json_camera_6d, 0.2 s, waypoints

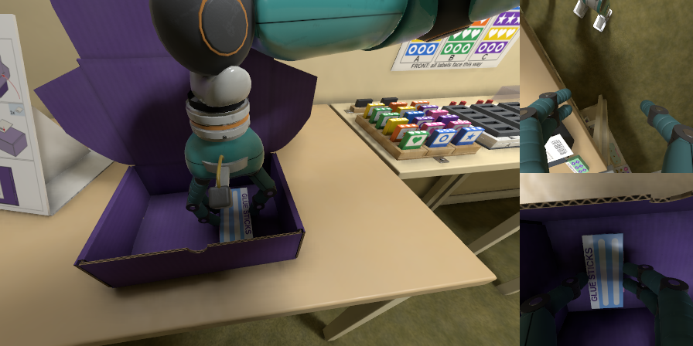R -41 59 299, -1 73 68, -99 9 -10, 44, tips 0 -32 145, 12 29 147, -12 29 147. L -390 175 -29, 1 76 65, -30 62 -72, 90, tips 0 54 146, 12 -53 146, -12 -54 146. Base. Head -42 42. Camera 1036, 0 -74 -67
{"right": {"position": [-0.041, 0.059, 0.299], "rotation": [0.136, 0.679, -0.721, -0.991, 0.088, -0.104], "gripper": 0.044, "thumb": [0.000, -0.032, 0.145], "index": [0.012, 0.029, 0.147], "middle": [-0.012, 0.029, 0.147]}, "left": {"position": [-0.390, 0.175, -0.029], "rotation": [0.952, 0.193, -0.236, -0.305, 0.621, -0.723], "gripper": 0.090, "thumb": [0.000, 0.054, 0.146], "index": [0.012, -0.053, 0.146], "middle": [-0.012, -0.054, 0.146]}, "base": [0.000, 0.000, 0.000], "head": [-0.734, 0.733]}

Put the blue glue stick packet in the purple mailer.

{"right": {"position": [-0.041, 0.058, 0.299], "rotation": [0.136, 0.679, -0.722, -0.991, 0.088, -0.104], "gripper": 0.030, "thumb": [0.000, -0.031, 0.145], "index": [0.012, 0.028, 0.147], "middle": [-0.012, 0.028, 0.147]}, "left": {"position": [-0.390, 0.175, -0.029], "rotation": [0.952, 0.192, -0.236, -0.305, 0.620, -0.723], "gripper": 0.091, "thumb": [0.000, 0.055, 0.146], "index": [0.012, -0.053, 0.146], "middle": [-0.012, -0.054, 0.146]}, "base": [0.000, 0.000, 0.000], "head": [-0.732, 0.733]}
